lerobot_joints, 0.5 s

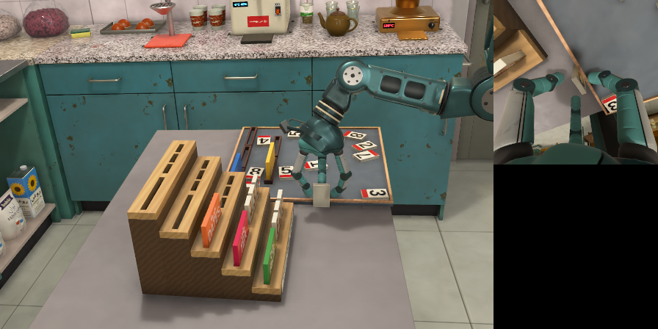R joints -4 -2 104 25 -70 140, 419 68 55, 0 0 -100, -74 -67 0, 45, tips 0 -30 153, 27 16 152, -27 15 152. Torso joints 833. Base. Camera 179 1066 644, 34 -82 -46, -93 -35 -6
{"j1.pos": -4.1, "j2.pos": -1.7, "j3.pos": 103.7, "j4.pos": 24.9, "j5.pos": -70.5, "j6.pos": 140.4, "grip.pos": 30, "thumb_x.pos": 0.0, "thumb_y.pos": -30.1, "thumb_z.pos": 152.6, "index_x.pos": 27.2, "index_y.pos": 15.7, "index_z.pos": 152.2, "middle_x.pos": -26.6, "middle_y.pos": 15.3, "middle_z.pos": 152.4, "t1.pos": 833.5, "forward.pos": 0.0, "left.pos": 0.0, "turn_left.pos": 0.0}

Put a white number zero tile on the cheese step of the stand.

{"j1.pos": -3.5, "j2.pos": -1.5, "j3.pos": 103.4, "j4.pos": 25.2, "j5.pos": -70.6, "j6.pos": 139.8, "grip.pos": 14, "thumb_x.pos": 0.0, "thumb_y.pos": -16.8, "thumb_z.pos": 151.2, "index_x.pos": 15.0, "index_y.pos": 8.6, "index_z.pos": 150.3, "middle_x.pos": -14.4, "middle_y.pos": 8.5, "middle_z.pos": 150.4, "t1.pos": 833.5, "forward.pos": 0.0, "left.pos": 0.0, "turn_left.pos": 0.0}
